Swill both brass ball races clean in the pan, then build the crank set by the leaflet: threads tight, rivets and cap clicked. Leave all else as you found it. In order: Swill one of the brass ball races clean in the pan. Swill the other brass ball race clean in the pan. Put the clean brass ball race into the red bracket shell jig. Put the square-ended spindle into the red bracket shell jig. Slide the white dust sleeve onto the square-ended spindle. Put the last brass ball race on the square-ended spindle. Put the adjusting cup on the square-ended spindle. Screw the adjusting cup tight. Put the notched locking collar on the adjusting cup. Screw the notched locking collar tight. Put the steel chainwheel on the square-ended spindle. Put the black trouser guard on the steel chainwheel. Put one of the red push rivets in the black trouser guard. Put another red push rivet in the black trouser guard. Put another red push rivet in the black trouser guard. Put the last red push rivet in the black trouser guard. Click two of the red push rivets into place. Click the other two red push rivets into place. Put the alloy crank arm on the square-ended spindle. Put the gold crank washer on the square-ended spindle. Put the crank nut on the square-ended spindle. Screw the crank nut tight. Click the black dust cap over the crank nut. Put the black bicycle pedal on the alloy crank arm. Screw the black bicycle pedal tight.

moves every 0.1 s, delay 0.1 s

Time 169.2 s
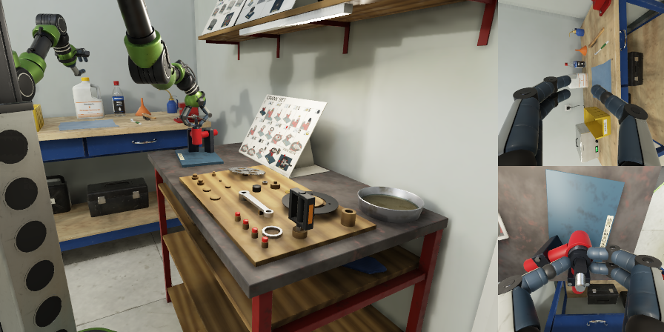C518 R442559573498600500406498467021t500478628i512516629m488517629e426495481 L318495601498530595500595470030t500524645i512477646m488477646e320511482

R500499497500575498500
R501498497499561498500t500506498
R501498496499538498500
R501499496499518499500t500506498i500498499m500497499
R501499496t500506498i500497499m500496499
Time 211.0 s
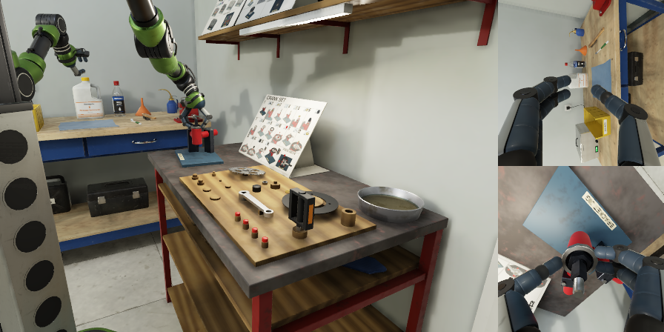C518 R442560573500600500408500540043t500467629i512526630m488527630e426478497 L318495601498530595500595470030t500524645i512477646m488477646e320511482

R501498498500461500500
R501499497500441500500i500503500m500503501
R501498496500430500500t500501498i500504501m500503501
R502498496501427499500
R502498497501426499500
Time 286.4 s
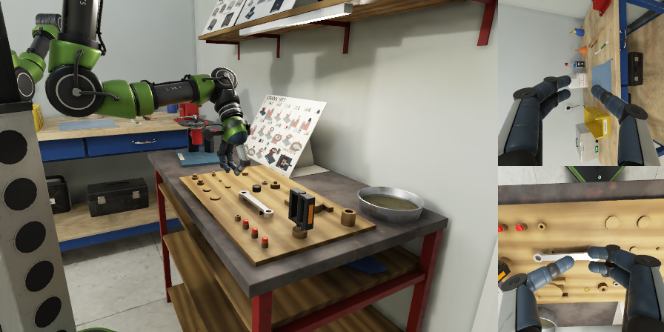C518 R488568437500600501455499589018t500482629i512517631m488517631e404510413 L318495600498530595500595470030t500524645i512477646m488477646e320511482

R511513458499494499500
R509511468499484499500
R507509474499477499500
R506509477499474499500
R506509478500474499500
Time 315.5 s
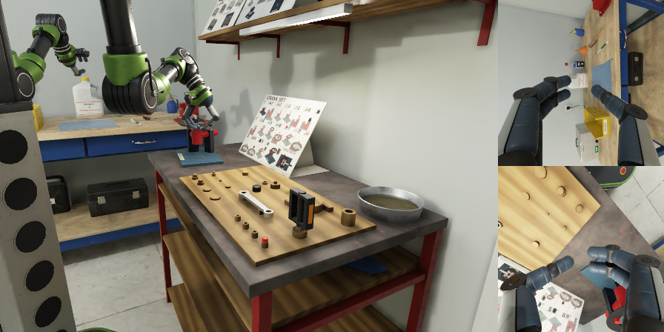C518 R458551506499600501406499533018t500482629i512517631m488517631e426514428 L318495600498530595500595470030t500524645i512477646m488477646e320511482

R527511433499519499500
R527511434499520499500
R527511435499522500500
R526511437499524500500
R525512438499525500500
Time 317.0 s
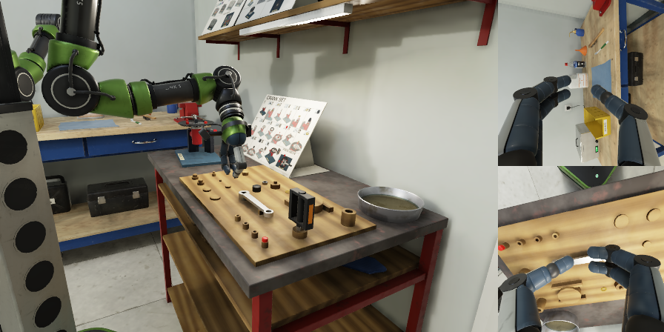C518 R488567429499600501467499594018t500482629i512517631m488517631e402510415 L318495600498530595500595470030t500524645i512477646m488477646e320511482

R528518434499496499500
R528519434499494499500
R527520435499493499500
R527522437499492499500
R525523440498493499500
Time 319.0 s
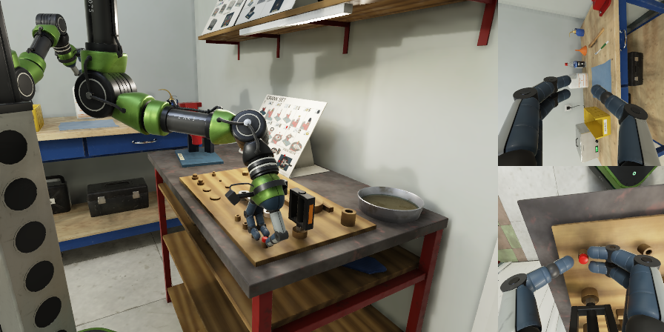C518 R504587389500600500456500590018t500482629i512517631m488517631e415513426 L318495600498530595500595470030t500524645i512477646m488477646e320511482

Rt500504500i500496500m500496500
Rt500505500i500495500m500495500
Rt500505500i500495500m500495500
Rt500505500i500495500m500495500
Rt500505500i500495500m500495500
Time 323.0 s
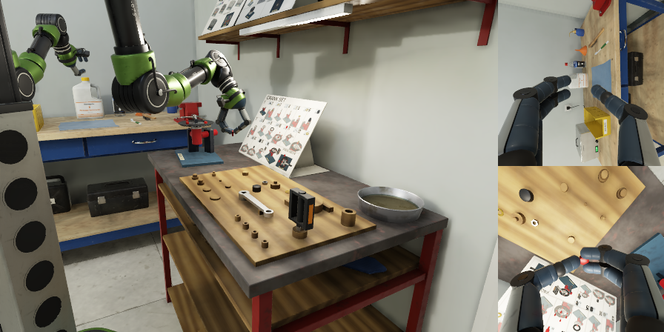C518 R482551511501600500407501537001t500491629i512508630m488509631e432512440 L318495600498530595500595470030t500524645i512477646m488477646e320511482

R475487565501488500500
R474487565501488500500
R473488565500487500500
R472488564500487501500
R471489564501487501500
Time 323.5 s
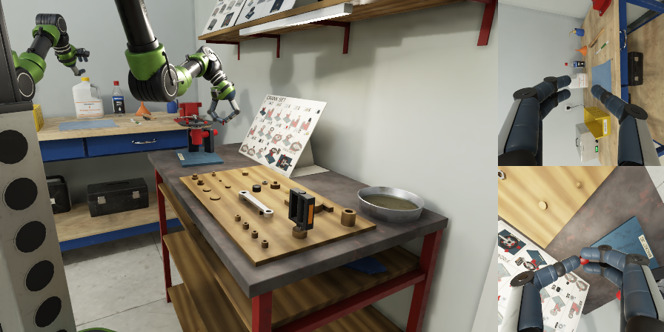C518 R472547538500600499402501520001t500491629i512508630m488509631e434506460 L318495600498530595500595470030t500524645i512477646m488477646e320511482

R470490563501488500500
R469491563501488500500
R468493563501488500500
R467494563501487500500
R467497561501487500500
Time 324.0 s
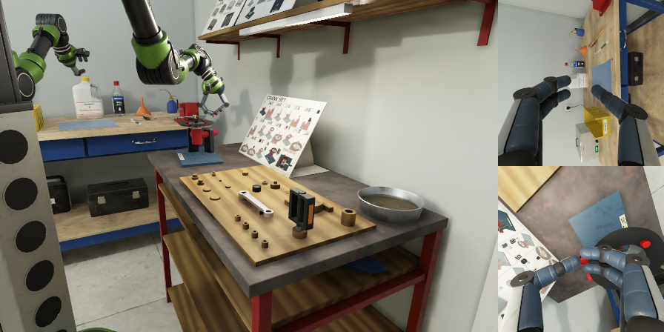C518 R460544565500600499400500503001t500491629i512508630m488509631e432495480 L318495600498530595500595470030t500524645i512477646m488477646e320511482

R469501555501488500500
R473506546501490500500
R480513531
R488517518501496501500
R495514507
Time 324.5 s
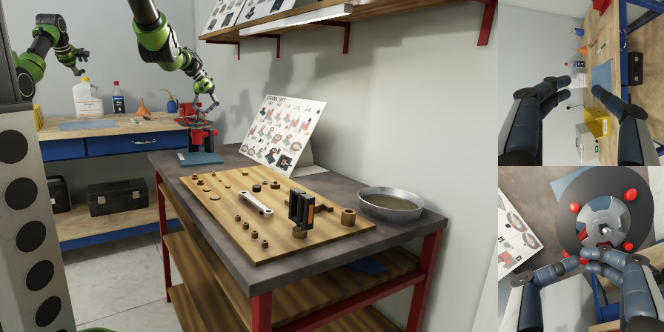C518 R450547583501600499400500491001t500491629i512508630m488509631e429480496 L318495601498530595500595470030t500524645i512477646m488477646e320511482

hold
R501502499
hold
hold
hold
R501500498
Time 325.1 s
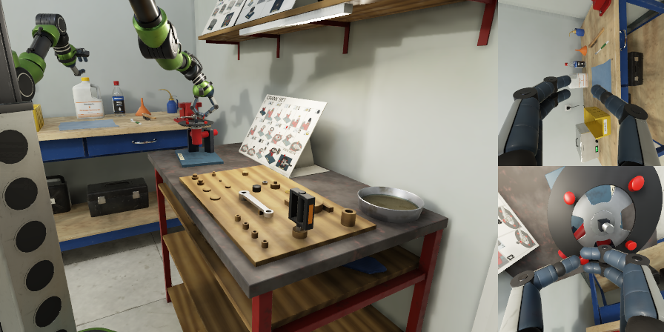C518 R450549584500600500401500490001t500491629i512508630m488509631e429479497 L318495600498530595500595470030t500524645i512477646m488477646e320511482

R501502498
R502504497500500499500
R502505497
R502505498
R501505498
R501505498
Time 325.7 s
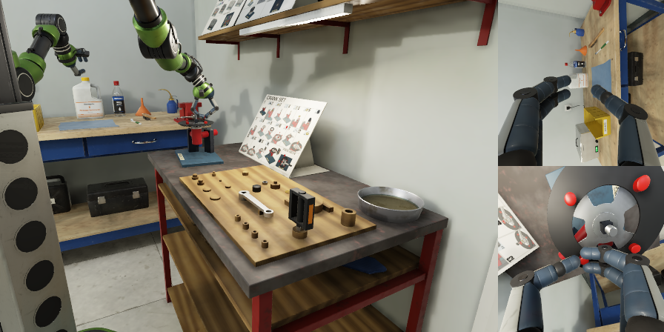C518 R450551584501600500401501490001t500491629i512508630m488509631e429479497 L318495600498530595500595470030t500524645i512477646m488477646e320511482

R501506498
Rm500498499
R500502498t500498500i500503500m500502499
R500500498t500494500i500507500m500505499
Rt500493501i500508501m500506500
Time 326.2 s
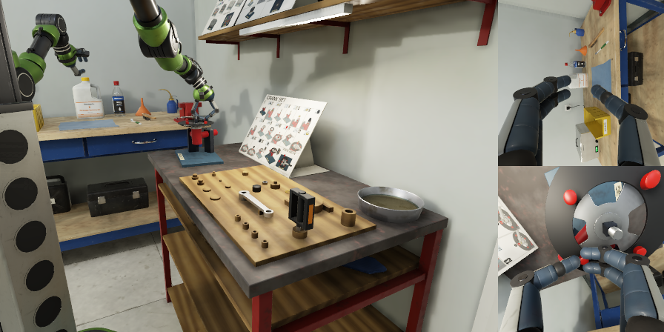C518 R451553584501600500401501490003t500490629i512509630m488510631e429478497 L318495600498530595500595470030t500524645i512477646m488477646e320511482

Rt500494500i500507500m500506500
Rt500497500i500505500
Ri500502500m500502500
Ri500500501
Ri500499500m500499500
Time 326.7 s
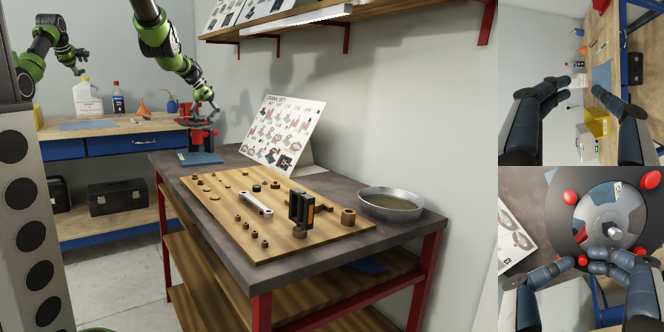C518 R450553584501600500401501490017t500483629i512517630m488517630e429478497 L318495600498530595500595470030t500524645i512477646m488477646e320511482

Ri500499500
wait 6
R500492498
R500486498t500496500i500504500m500505500
R500482498t500487500i500512500m500513500
R500481497t500480507i500520507m500521507
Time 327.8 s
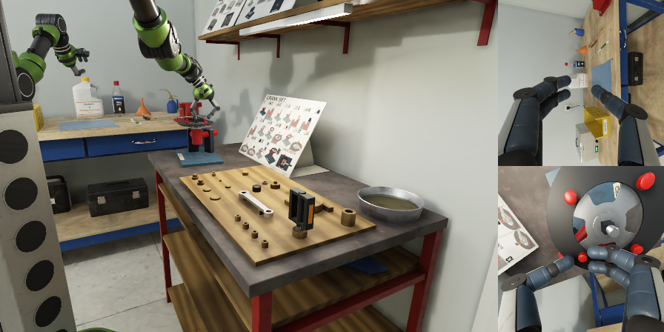C518 R450550584501600500401501490025t500478629i512520631m488521630e429479496 L318495600498530595500595470030t500524645i512477646m488477646e320511482

R500481497t500478515i500524516m500524516
R500481497500499500500t500479514i500518513m500518513
R499483496500495500500
R496486494500490500500i500506502m500506503
R493490491500483501500
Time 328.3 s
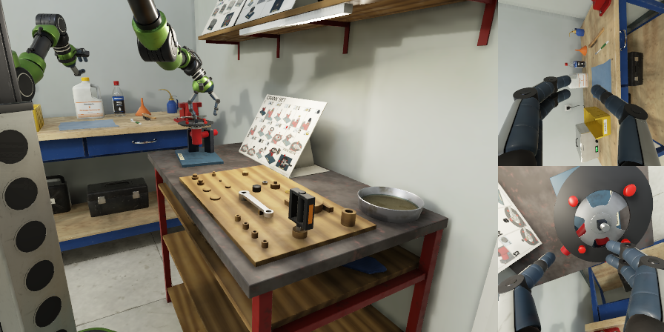C518 R450543583501600500401501485078t500451645i512546646m488546646e428483494 L318495601498530595500595470030t500524645i512477646m488477646e320511482

R491492488500479501500m500502501
R491495487500476501500
R490496486500475500500
R490497487500475500500
R490497487500475500500
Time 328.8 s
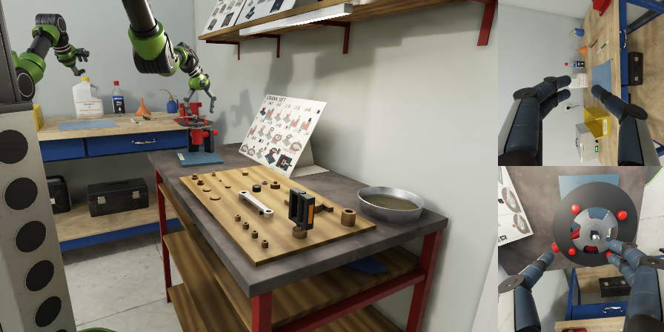C518 R446541579500600500411500455081t500450645i512548646m488549647e427492484 L318495600498530595500595470030t500524645i512477646m488477646e320511482

R490497487500475500500
R490497488500476501500
R491500488499478501500
R493503490500481501500
R495507493500487500500
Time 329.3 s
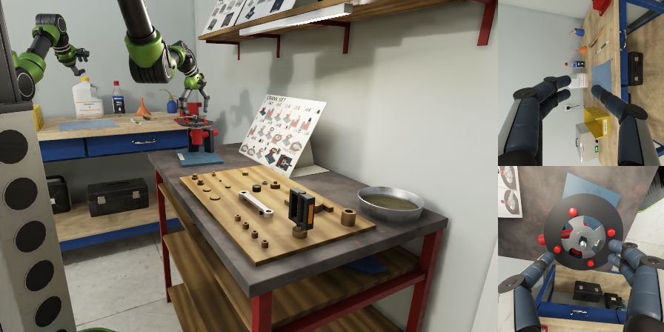C518 R442541575500600499430499428081t500450645i512548646m488548647e427498477 L318495600498530595500595470030t500524645i512477646m488477646e320511482

R497510495
R499510497500497500500
R500511498
hold
hold
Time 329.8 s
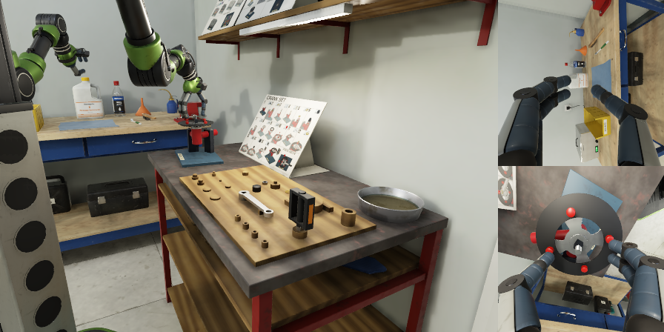C518 R441545574500600499435499424081t500450645i512548646m488548647e427499475 L318495600498530595500595470030t500524645i512477646m488477646e320511482

hold
hold
R500502498
R500504498
R500506498
R501507498
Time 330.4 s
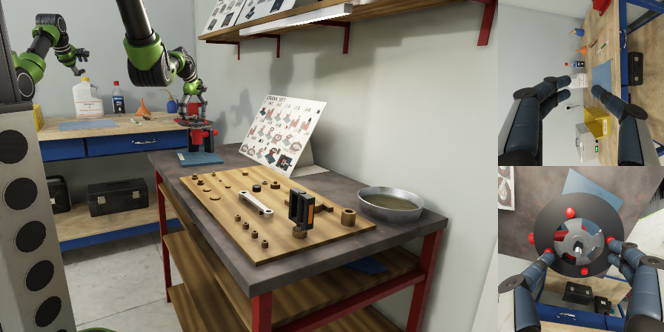C518 R441547574500600499435499424081t500450645i512548646m488548647e427499474 L318495600498530595500595470030t500524645i512477646m488477646e320511482

R501508498
R501508497
R500510497
R500513496
R500516496
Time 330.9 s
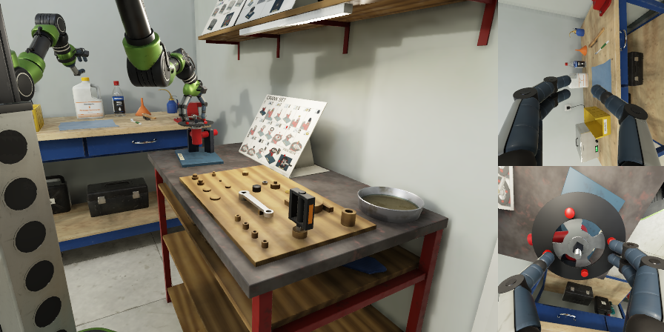C518 R441548574500600500435500424081t500450645i512549646m488548647e427499474 L318495600498530595500595470030t500524645i512477646m488477646e320511482

R501518496499500501500
Rt500500501i500499502
R501517496
hold
hold
R501513496i500499503
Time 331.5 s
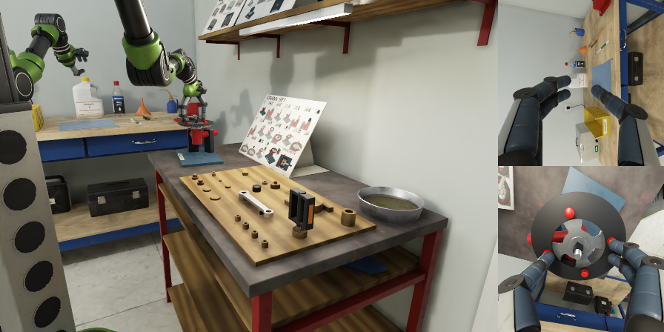C518 R441548574500600500435500424081t500450645i512549646m488548647e427499474 L318495600498530595500595470030t500524645i512477646m488477646e320511482

R501508497
R501504498
R501500498t500500501
R501496498
R500493498
R500492498
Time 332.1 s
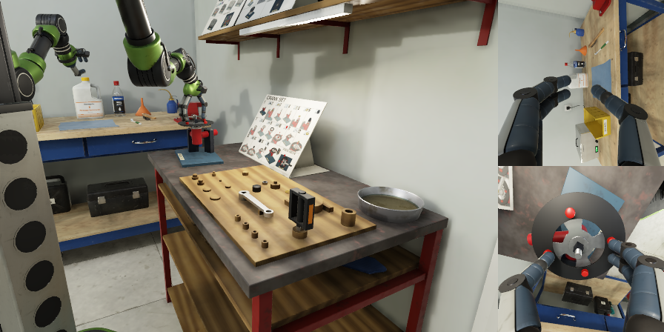C518 R441547574499600499435499424081t500450646i512548648m488548647e427499474 L318495601498530595500595470030t500524645i512477646m488477646e320511482

Ri500500499
Rt500500499
Ri500501498
Ri500501499
hold
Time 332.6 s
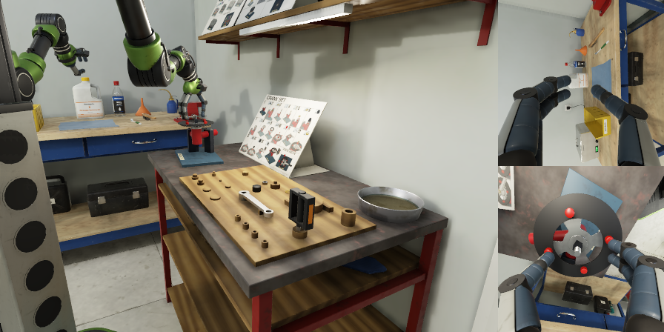C518 R441545573499600499435499424081t500450645i512548647m488548647e427499474 L318495600498530595500595470030t500524645i512477646m488477646e320511482

hold
hold
R501500499
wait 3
R500499499500505500500
R500499499500512500500
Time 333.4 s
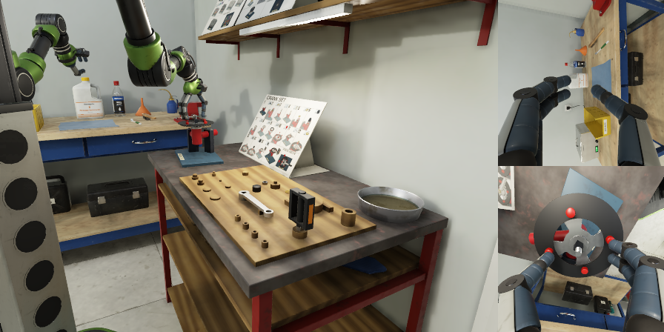C518 R441546574499600499435499424081t500450645i512548647m488548647e427499475 L318495600498530595500595470030t500524645i512477646m488477646e320511482

R500499498500520500500
R501500497500527500500
R501500497500531500500
R501499498500534500500
R501499497500534500500
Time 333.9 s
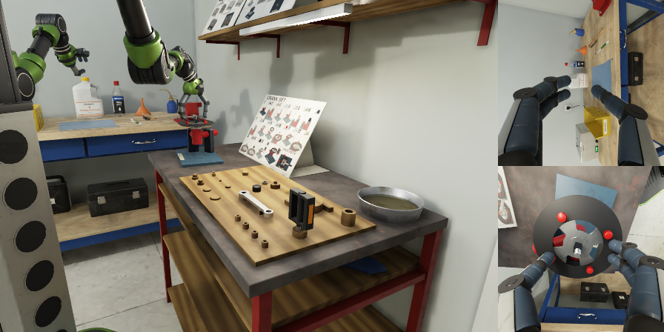C518 R441546573499600499415498448081t500450645i512548647m488548647e426496479 L318495600498530595500595470030t500524645i512477646m488477646e320511482

R501499497500535500500
R502499497500535500500
R502499498500535500500
R501499497500534500500
R501499497500534500500
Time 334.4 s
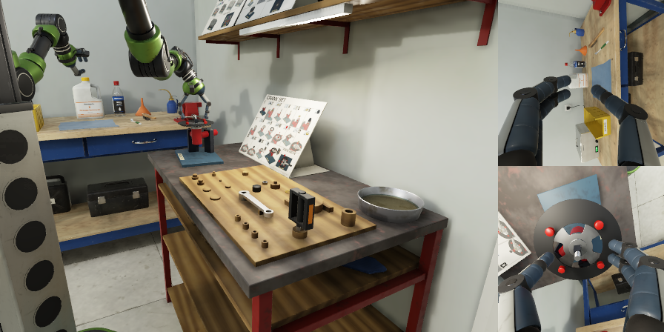C518 R441546573498600500400498495081t500450645i512548647m488548647e425491486 L318495600498530595500595470030t500524645i512477646m488477646e320511482

R501499497499534500500
R501499497499532500500
R502498497499527500500
R502499497500521500500
R501499498500513500500
